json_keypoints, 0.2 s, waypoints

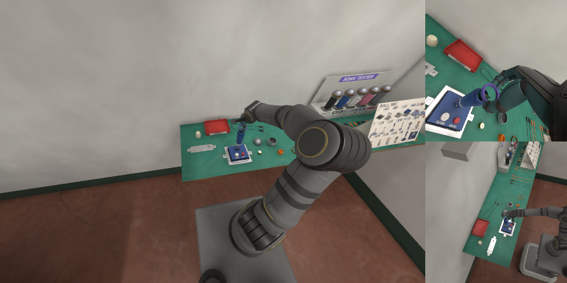R 513 -114 1018, -2 -3 -100, 97 -24 -1, 39, tips 13 13 105, 20 64 105, 6 64 105. Base. Camera 15 145 1557, 62 -12 -78, -18 -98 0
{"arm": {"points": [515.2, -110.3, 1137.8, 484.1, -107.2, 1018.3, 541.3, -121.2, 1017.6], "thumb": [12.5, 12.9, 104.5], "index": [20.2, 64.4, 105.1], "middle": [5.6, 64.4, 105.2]}, "base": [0.0, 0.0, 0.000]}

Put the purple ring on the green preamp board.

{"arm": {"points": [515.3, -108.0, 1137.0, 491.5, -106.3, 1017.3, 534.7, -116.8, 1016.8], "thumb": [12.7, 20.2, 103.6], "index": [19.3, 61.6, 105.0], "middle": [5.5, 60.8, 104.6]}, "base": [0.0, -0.1, 0.000]}
